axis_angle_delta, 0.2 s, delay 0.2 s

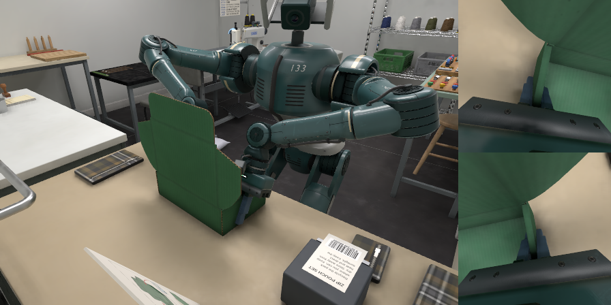R 482 -116 34, 45 -3 -89, -3 -100 2, 9. L 489 129 22, 45 0 -89, -4 -100 -1, 9. Base. Camera 929 487 501, -67 -58 -47, -65 76 -1

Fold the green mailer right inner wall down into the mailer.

right position: 0.1 -0.3 -3.5; rotation: -0.92 0.40 0.02 1.6; gripper: 0.8
left position: 0.2 0.4 -1.5; rotation: 0.88 -0.19 0.42 2.1; gripper: 0.0
base: 0.0 0.0 0.0
